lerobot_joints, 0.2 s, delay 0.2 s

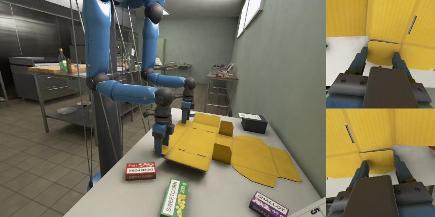R joints 0 -13 105 3 -92 1, 353 -202 24, 0 5 -100, -1 -100 -5, 62. L joints -11 -12 104 3 -91 10, 356 150 22, 0 -5 -100, -1 -100 5, 62. Torso joints 770. Base. Camera 577 -750 400, -37 87 -32, 91 40 5
{"right_j1.pos": -0.4, "right_j2.pos": -13.2, "right_j3.pos": 105.4, "right_j4.pos": 3.0, "right_j5.pos": -92.0, "right_j6.pos": 1.1, "right_grip.pos": 66, "left_j1.pos": -10.9, "left_j2.pos": -11.9, "left_j3.pos": 103.9, "left_j4.pos": 3.1, "left_j5.pos": -91.5, "left_j6.pos": 10.4, "left_grip.pos": 66, "t1.pos": 769.8, "forward.pos": 0.0, "left.pos": 0.0, "turn_left.pos": 0.0}

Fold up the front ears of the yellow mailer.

{"right_j1.pos": -4.2, "right_j2.pos": -13.1, "right_j3.pos": 112.0, "right_j4.pos": 4.0, "right_j5.pos": -98.4, "right_j6.pos": 5.2, "right_grip.pos": 64, "left_j1.pos": -14.4, "left_j2.pos": -11.2, "left_j3.pos": 110.2, "left_j4.pos": 3.9, "left_j5.pos": -98.1, "left_j6.pos": 14.4, "left_grip.pos": 64, "t1.pos": 769.8, "forward.pos": 0.0, "left.pos": 0.0, "turn_left.pos": 0.0}
